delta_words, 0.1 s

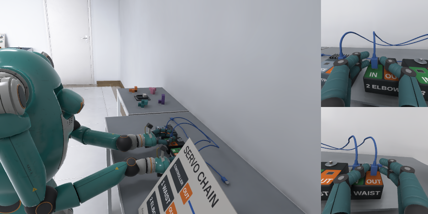R 145 505 765, 98 3 22, 22 -15 -96, 22, tips 0 -20 145, 12 19 147, -12 19 147. L 77 508 995, 90 1 43, 43 7 -90, 23, tips 0 21 145, 12 -20 146, -12 -19 146. Base. Camera 582, 2 34 94, 100 -5 0

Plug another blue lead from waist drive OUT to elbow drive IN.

R left 1 down 2 away 1 tipaway 0 open 1t500499500i500500500m500501500 L down 1 tipaway 0t500500500i500500500m500499500 B500500500
